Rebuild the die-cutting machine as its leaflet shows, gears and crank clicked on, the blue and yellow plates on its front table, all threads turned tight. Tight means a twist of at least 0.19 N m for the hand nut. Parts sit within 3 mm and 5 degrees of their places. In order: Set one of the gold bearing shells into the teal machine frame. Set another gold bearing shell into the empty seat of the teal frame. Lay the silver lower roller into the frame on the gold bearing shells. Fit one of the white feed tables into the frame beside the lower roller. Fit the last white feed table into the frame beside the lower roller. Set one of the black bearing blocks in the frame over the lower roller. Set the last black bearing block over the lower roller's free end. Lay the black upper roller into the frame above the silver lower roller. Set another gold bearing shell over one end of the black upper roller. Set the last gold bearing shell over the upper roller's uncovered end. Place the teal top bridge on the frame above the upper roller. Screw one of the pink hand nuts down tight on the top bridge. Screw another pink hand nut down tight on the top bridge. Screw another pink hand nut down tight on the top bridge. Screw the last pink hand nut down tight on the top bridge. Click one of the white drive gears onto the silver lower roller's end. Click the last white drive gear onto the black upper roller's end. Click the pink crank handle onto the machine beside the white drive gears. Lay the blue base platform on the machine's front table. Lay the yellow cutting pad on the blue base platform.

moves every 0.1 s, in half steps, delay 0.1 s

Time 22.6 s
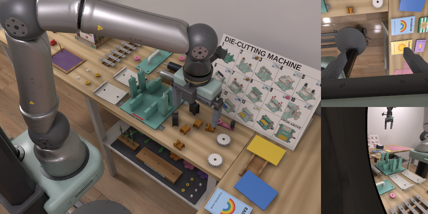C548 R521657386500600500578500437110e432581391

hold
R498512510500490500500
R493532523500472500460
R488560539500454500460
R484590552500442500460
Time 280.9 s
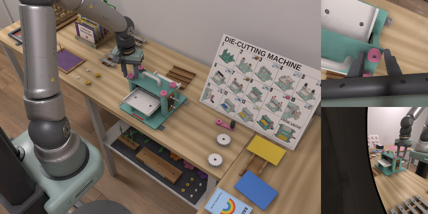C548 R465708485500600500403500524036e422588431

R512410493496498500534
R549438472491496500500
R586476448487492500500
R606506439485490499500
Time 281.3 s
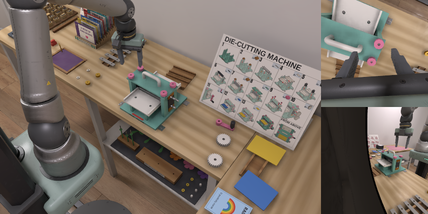C548 R472692480500600495402501522070e423586425

R608518436485490499500
R605526437485490499500
R605530437485490499500
R605532437482490500500
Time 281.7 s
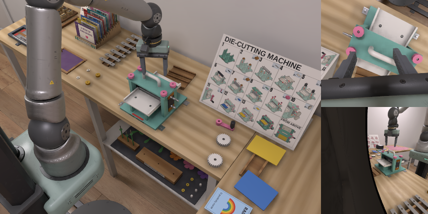C548 R496696466501599484401503514070e434591434

R604536438482490500500
R601540439485490499500
R600542439485490499500
R600544439484490501500
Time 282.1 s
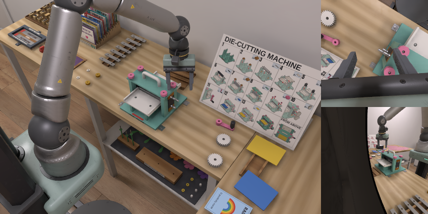C548 R519705452502596471400503506070e448602442

R599548440486490502500
R595554443486492502500e580564513
R591560443487492500500
R582570448487492500500
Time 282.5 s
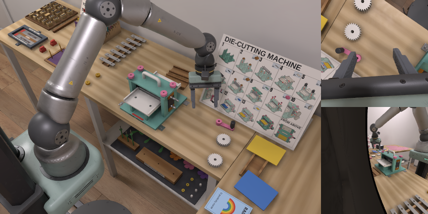C548 R540716439502592460400501499070e466616446

R568576455488492501500
R541570469
R518554480
R504528491
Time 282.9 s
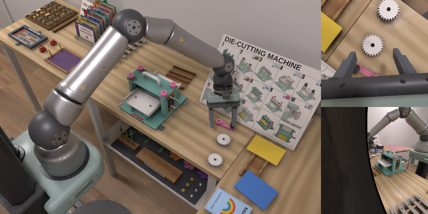C548 R553732430502589455400499494070e477629447

hold
R499500502
hold
hold
